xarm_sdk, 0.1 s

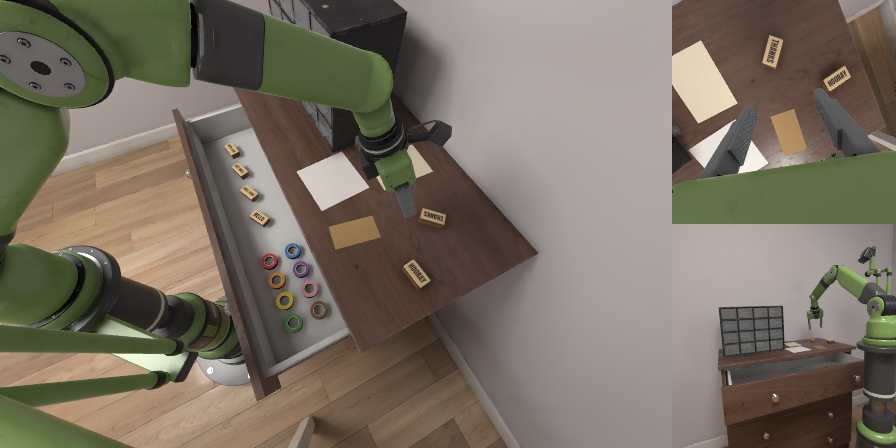R 361 -491 283, 7 -40 -92, -86 -49 15, 75. Camera 60 -460 698, 43 15 -89, 32 -95 0
arm.set_servo_cartesian([360.9, -490.6, 283.4, 170.6, -21.8, -56.5])
arm.set_gripper_position(614)

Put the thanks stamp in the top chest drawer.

arm.set_servo_cartesian([376.0, -516.3, 262.0, 173.5, -26.8, -65.7])
arm.set_gripper_position(589)
